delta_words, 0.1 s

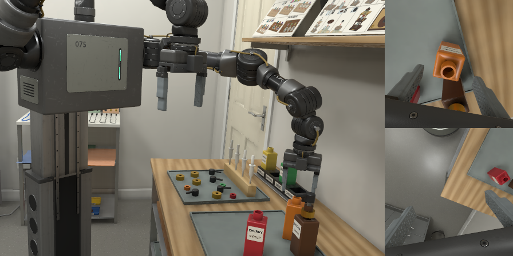R -17 135 839, 0 100 0, 68 0 74, 110. L 367 422 1077, 1 100 0, 93 -1 -36, 78. Base. Camera 598, 2 22 97, 100 -7 0

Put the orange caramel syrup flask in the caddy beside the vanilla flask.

R near 1 tipaway 0 L down 22 near 2 tipaway 0 B500500500
